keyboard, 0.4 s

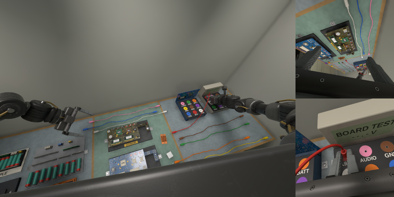R 504 701 553, -20 66 73, 96 0 27, 12. L -340 561 250, 57 82 9, 21 -25 95, 110. Base. Head -9 53. Camera 766, 0 79 61, 100 0 0

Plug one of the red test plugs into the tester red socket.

R> r9 x12
